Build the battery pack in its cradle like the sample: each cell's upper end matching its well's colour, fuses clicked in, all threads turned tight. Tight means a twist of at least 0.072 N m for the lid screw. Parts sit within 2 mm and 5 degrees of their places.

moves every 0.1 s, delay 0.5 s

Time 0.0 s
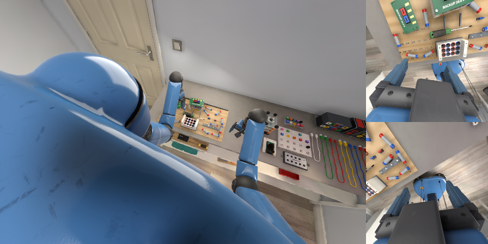C562 R587680324500600500575500434094e563640250 L490681387500600500575500434094e475645312

hold
B502502502
B506506508
B511512516
B517518524
B522523530
B526527535
B528530539
B530532542
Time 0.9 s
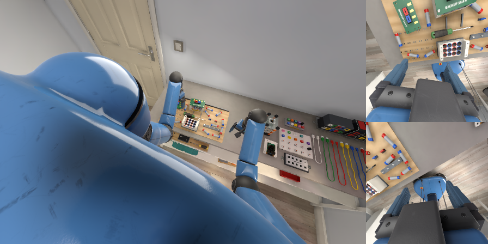C561 R587680324500600500575500434094e563640250 L490680388500600500575500434094e475645313

B531533543
R499499499 L499499499 B530532543
B528531541
B527529538
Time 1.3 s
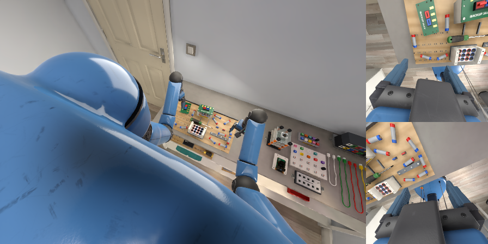C562 R587680324500600500575500434094e563640246 L490681387500600500575500434094e476645310

B524525534
B519520528
B515515521
B510510513
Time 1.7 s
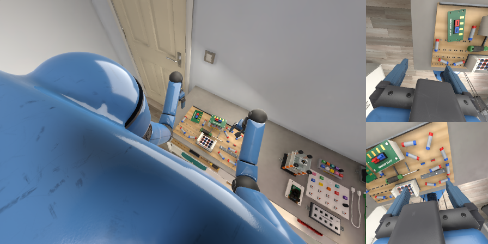C562 R587681324500600500575500434094e563640246 L490681387500600500575500434094e476645310

B504504506
hold
hold
hold
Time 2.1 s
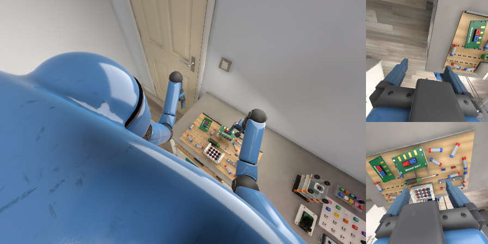C562 R587681323500600499575500434094e563640247 L490681387500600499575499434094e476645310

hold
hold
hold
R500504500e500504500 L500504500e500504500
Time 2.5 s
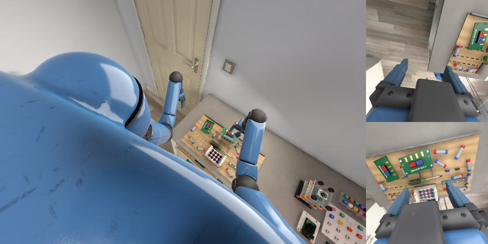C562 R587680324500600500575500434094e563640250 L490681387500600500575500434094e475645312

R500511499e500512500 L500511499e500512500
R500519498e500519500 L500519498e500519500
R500524499e500522499 L500524499e500521499
R500526500e500521499 L500525501e500521499
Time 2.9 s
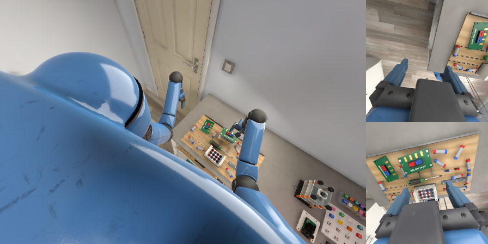C562 R587680324500600500575500434094e563640250 L490681387500600500575500434094e475645312

R500522501e500520500 L500522501e500520500
R500517501e500519501 L500517500e500520500
R500510500e500518501 L500510499e500518502
L500503499
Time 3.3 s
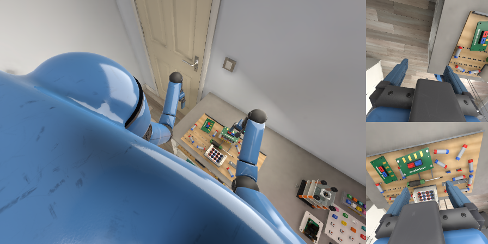C562 R587681324500600500575500434094e563639250 L490681387500600500575500434094e475644313

hold
hold
hold
hold
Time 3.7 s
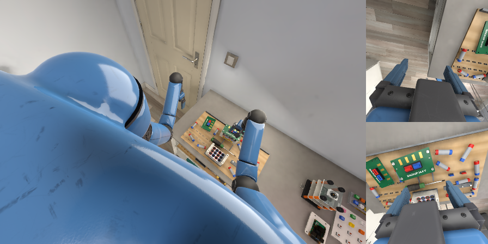C562 R587682324500600500575500434094e563639249 L490682387500600500575500434094e475644312

R503501490502495500460 L508507494498500501460
R507501479504490501460 L518514487496500502460
R511501468506485501460 L528520479493499504460
R513501460507482501500 L535525474491499506500
R515501455507480501500 L539529471490500508460
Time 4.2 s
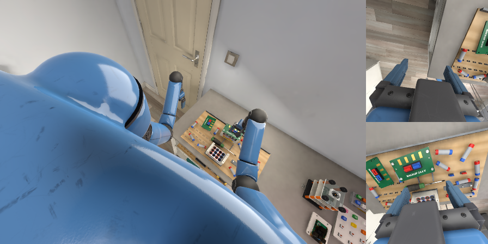C562 R587680324500600500575500434094e563640250 L490680387500600500575500434094e475645313

R516501453507479500460 L539530471489501510460
R515502452507480499465 L537528472487501512500
R515502452506481499500 L534525474486501513500
R516501452505483498500 L527519479487501512500
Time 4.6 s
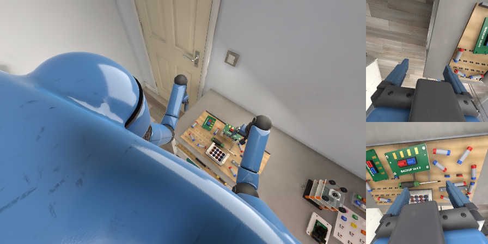C562 R590680315499600506584504445094e562644241 L498686382497600493576498435084e478645311

R516501452505484498500 L519513484489500510500
R516502451506485497500 L509507491494500506500
R516502452506487497500 L502502497
R515501454505488496500
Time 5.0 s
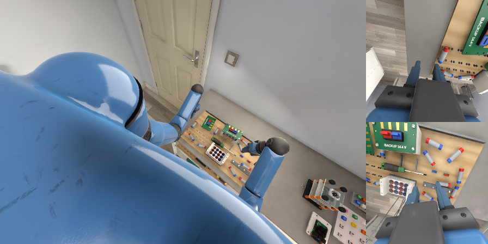C562 R596681295495599516596509474036e558650222 L514699370481595476575499434030e487642314

R514500457505490496500
R511501466504493497500
R509502476502495497500 L500500500
R506501487
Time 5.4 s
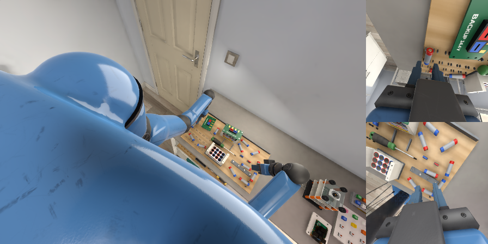C562 R603682273493597524600507500030e551652209 L523705362466586462575500434030e498635321

R502500496500499500500
hold
hold
hold
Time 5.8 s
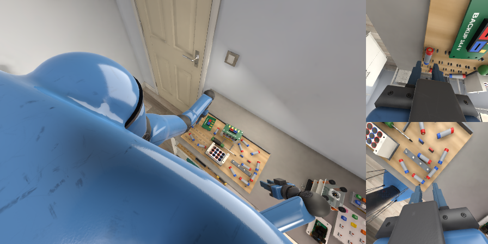C562 R610682256494595531599502515030e545652206 L523705362467586463575500434030e498635321

hold
R500500499 L500500499
hold
hold
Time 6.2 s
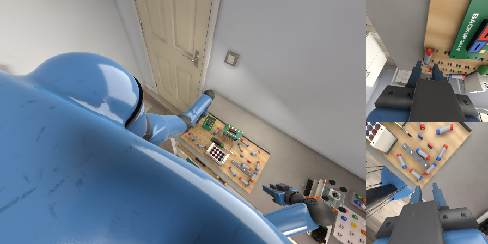C562 R611682252494595532598500518030e544651205 L523705362467586462575500434030e498635321

hold
L500505500
L500511499
L500515500
L500516500
L500513500
L500508500
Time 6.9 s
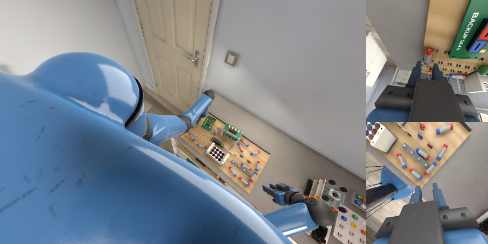C562 R611682252494595532598500518030e544651205 L523706362467586463575500434030e498635321

L500504500
hold
hold
L500499500500500500470
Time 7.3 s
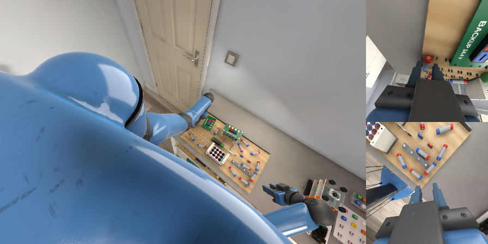C562 R611682252494595532598500518030e544651205 L523712362466586462575500434030e499634323

hold
hold
hold
hold
hold
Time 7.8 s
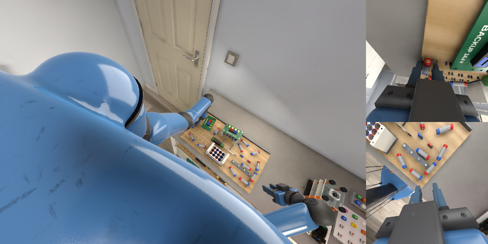C562 R611682252494595532598500518030e544651205 L523714362467586462575500434030e500633324

hold
hold
L501494500502500498500
L503488499505500496500
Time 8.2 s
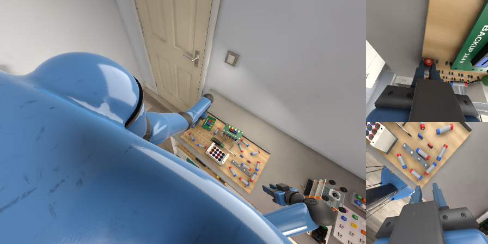C562 R611682252494595532598500518030e544651205 L523714362466586462575500434017e500633324

L504485496510501494500
L505484495515501493500
L507484493519500491500
L509484491522501488500
L512483488525501486500
L515479483527502485500
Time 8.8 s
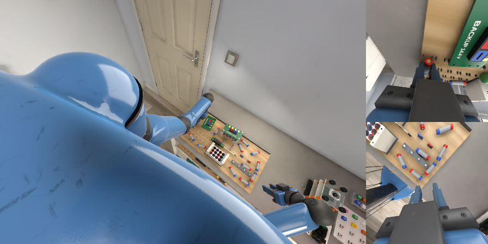C562 R611682252494595532598500518030e543651205 L524711362470590468575501434017e497636319

L519475478527503484500
L522472472525503482500
L524472467523505481500
L526475464521507481500
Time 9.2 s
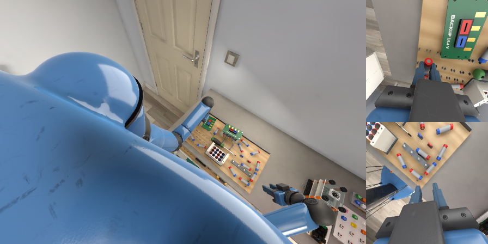C562 R611682252494595532598500518030e544651205 L528703358485599497575509434017e487647302

L528479460518509480500
L529484457515512479500
L530490455512514480500
L530496453509515481500
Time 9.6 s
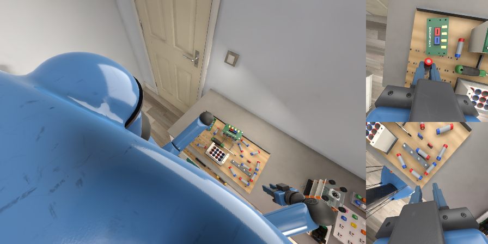C562 R611682252494595532598500518030e544651206 L536692348511593536575516436017e470652281

L528502454506515483500
L526508456504515485500
L522511462502514488500
L516511472500511491500
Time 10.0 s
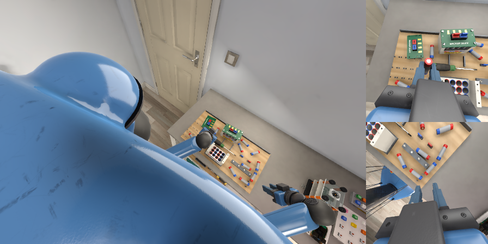C562 R611682252494595532598500518030e544651206 L548683330543573554570512429017e451650272

L509509483500507495500
L503505493500503498500
L501501498
hold
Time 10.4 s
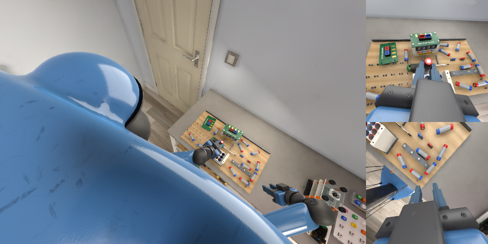C562 R611682252494595532598500518030e544651206 L560685310569555547555503416017e440647276

hold
hold
L500508501
L500517501
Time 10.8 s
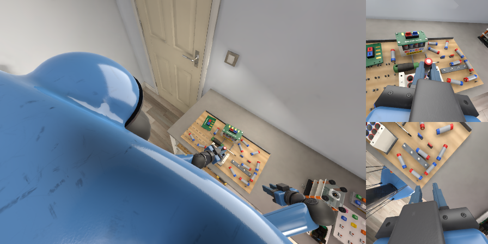C562 R611682252494595532598500518030e544651206 L563687304576550541547500412017e439647278

L500520501500499500500
L500520501500499501500
L500516500
L500510500
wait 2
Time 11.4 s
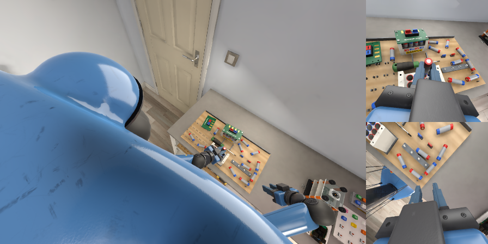C562 R611682252494595532598500518030e544651206 L564691304576550541548500412017e440647278

hold
L499504500
L499509500
L500511500
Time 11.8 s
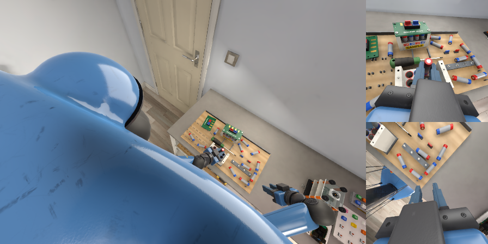C562 R611682252494595532598500518030e544651205 L564698305576551542548500412017e442648278

L500510500500500500510
L500505500500500500508
hold
hold
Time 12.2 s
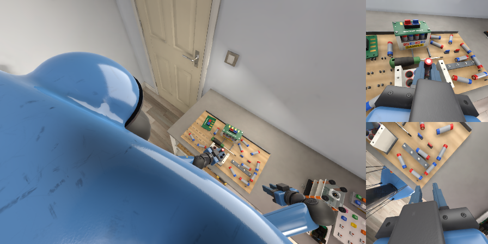C562 R611682252494595532598500518030e544651206 L563699305575551542548500412017e442648278

hold
hold
hold
hold
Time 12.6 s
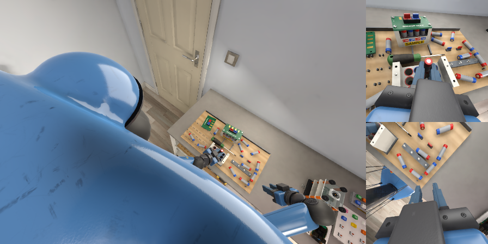C562 R611682252494595532598500518030e544651205 L563703305576551542548500412017e443648278

L499491500
L499481500
L496475503497498500500
L492473507494494501497
L486478512490488503500
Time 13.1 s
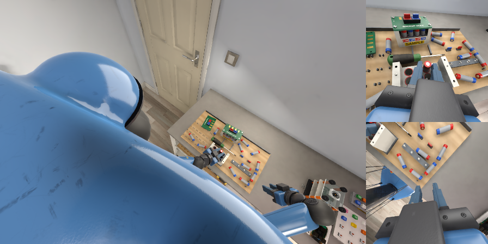C562 R611682252494595532598500518030e544651206 L564703305576551542548500412025e443648278

L479486518485483504500
L474494521482480505500
L472500522479478506500
L471503522478477506500
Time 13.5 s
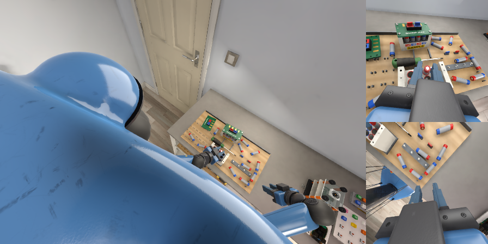C562 R611682252494595532598500518030e544651206 L562694306574552542551497414025e441648277

L471505522478476506500
L471507521477476505500
L472508520477477505500
L473509520476478505500
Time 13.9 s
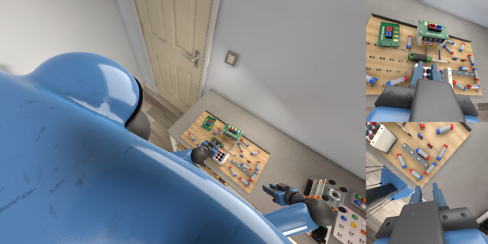C562 R611682252494595532598500518030e544651206 L552689313559567545572483432022e439647275

L473511519475479505500
L473512518475479505500
L474512516474480504500
L476513515473483503500
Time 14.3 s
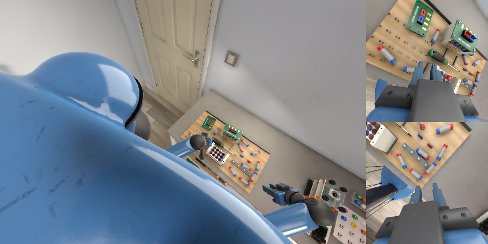C562 R611682252494595532598500518030e544651206 L539692323538586535591472470022e444648269

L477513514472485503500
L479512513472487503500
L482511511474489502500
L486509508478491502500
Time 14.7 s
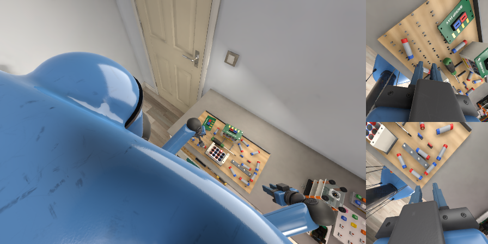C562 R611682252494595532598500518030e544651206 L528697331524597509596475512022e457650268

L490506506484494501500
L494503503492497501500
hold
hold
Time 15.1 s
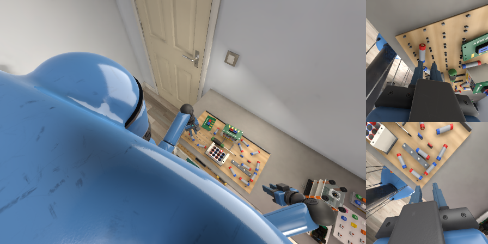C562 R611682252494595532598500518030e544651205 L518702337523593472591490540022e468652279

hold
L500505500500501500500
L500512500
L501516499
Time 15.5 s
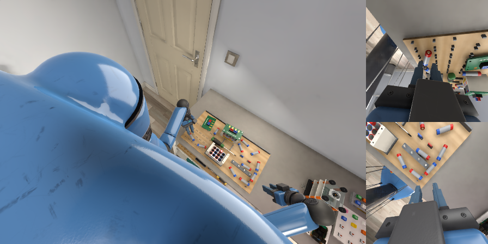C562 R611682252494595532598500518030e544651205 L514705339524586456587500549022e472651290

L501516499
L500513500
L500508500
L500504500
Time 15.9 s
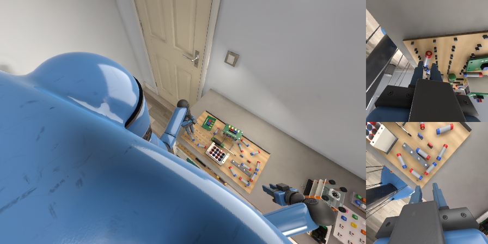C562 R611682252494595532598500518030e544652206 L514706339524586456588500548022e472651290

hold
hold
L500499500500500500478
hold
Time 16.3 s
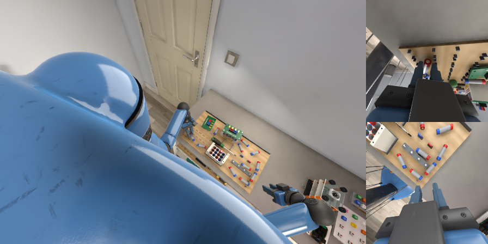C562 R611682252494595532598500518030e544651205 L514713339524586456588500548022e472651291

hold
hold
hold
hold
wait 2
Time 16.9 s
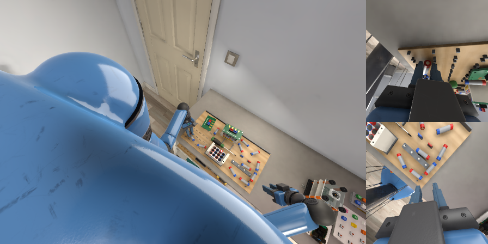C562 R611682252494595532598500518030e544651205 L515713339524587456588500548022e472651291

L501492499503501499500
L503484497507502499500
L506479494514504499500
L510475492520507499500
L515472489525509498500
L518472487529512498500
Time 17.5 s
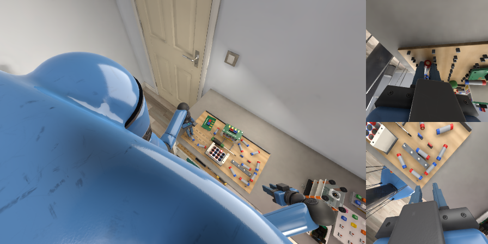C562 R611682252494595532598500518030e544651205 L515713339524587456588500548017e472651291

L520473485530514497500
L522473483529516496500
L523474481528519495500
L524476480527520495500
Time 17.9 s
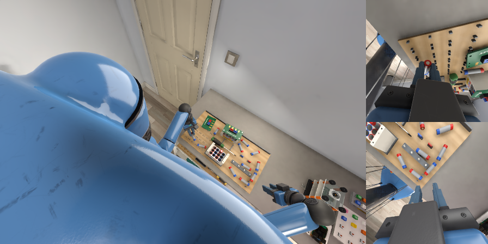C562 R611682252494595532598500518030e544651205 L517704336523594473591490541017e469652280

L526480479526521495500
L527484477525523495500
L528488476524524495500
L528491475523524495500
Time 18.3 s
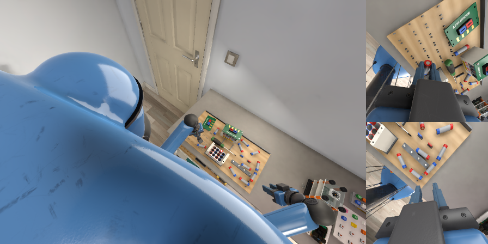C562 R611682252494595532598500518030e544651206 L526692330525596512596474512017e456650267

L528496473523524495500
L528500473523524495500
L527504473521523496500
L524507475519521496500
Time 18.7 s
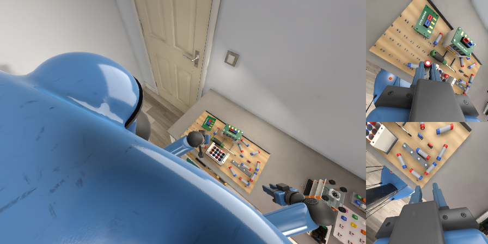C562 R611682252494595532598500518030e544651206 L537683320540583538591471469017e441647268

L519509480514517497500
L513508486510512498500
L507504493505506499500
hold
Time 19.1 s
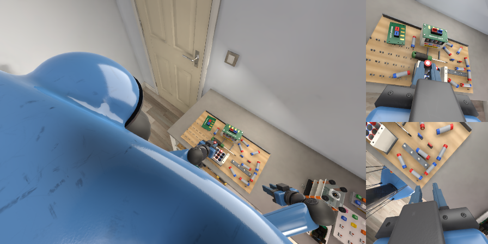C562 R611682252494595532598500518030e544651205 L550681309562564547570483430017e434645276

L499501501
hold
L499501501
L500507501
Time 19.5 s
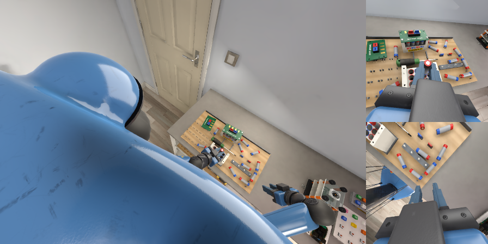C562 R611682252494595532598500518030e544651205 L558684300576550542549499413017e435645281

L500514502500499500500
L500519502
L500521501
L500516500
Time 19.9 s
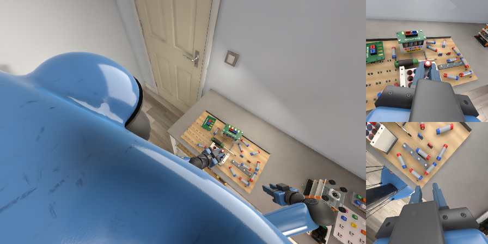C562 R611682252494595532598500518030e544651205 L559684299577549541547500412017e435645281

L500510500
hold
L499503501500500501500
hold
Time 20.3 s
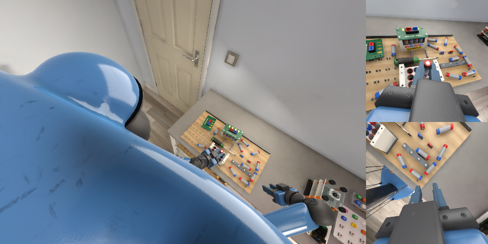C562 R611682252494595532598500518030e544651206 L559690300576549542548500412017e436646281

hold
L499504500
L499508500
L500510500
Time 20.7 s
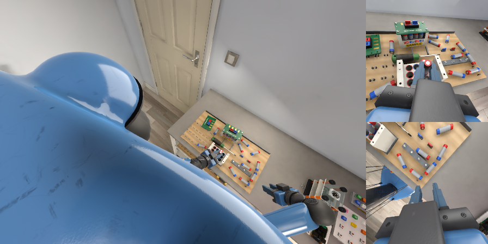C562 R611682252494595532598500518030e544652206 L559695300576549541548499412017e437646281

L500509500500500500510
L500506500500500500508
hold
hold
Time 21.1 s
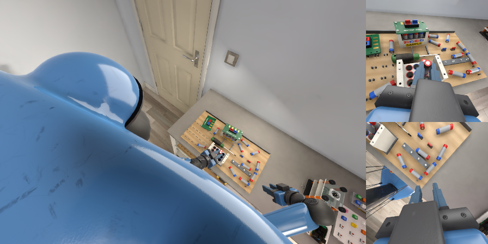C562 R611682252494595532598500518030e543651206 L559696300576550541548499412017e437646280

hold
hold
hold
hold
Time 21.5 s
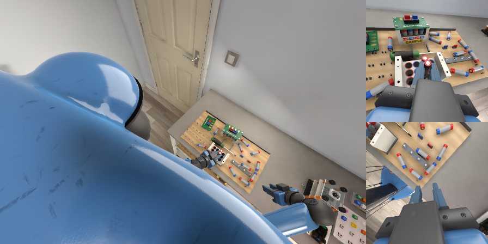C562 R611682252494595532598500518030e544651205 L559700300576550541548499412017e438647280

hold
L500491501502500501500
L500483502504501503505
L500478506509504506500
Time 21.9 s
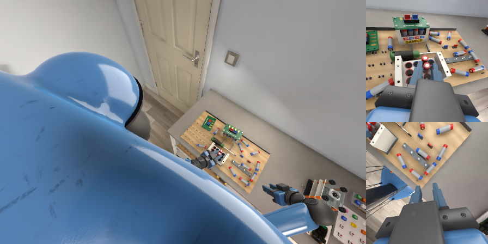C562 R611682252494595532598500518030e544651206 L559700300576550541548500412025e438647280

L501476511514506509500
L501478514519509513500
L502482517523511516500
L502486519524512518500
L502488520524513520500
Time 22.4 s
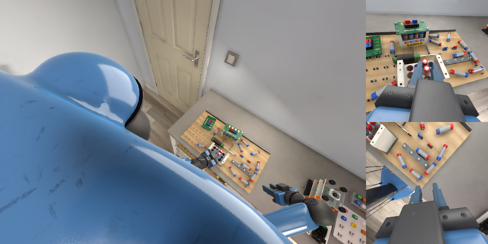C562 R611682252494595532598500518030e544651206 L559695301575550543546505412025e438647280

L501490519524514521500
L501492519523514521500
L501495519522515522500
L501497518521516522500
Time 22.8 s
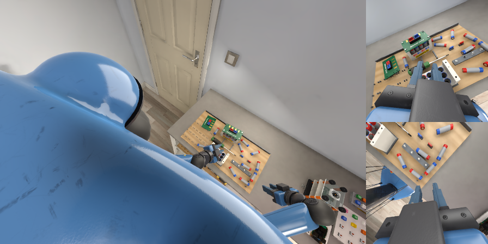C562 R611682252494595532598500518030e544651206 L560686308571552547528540413025e438647278

L501500517519516523500
L501501517518517524500
L501503518517518524500
L501506518516519523500
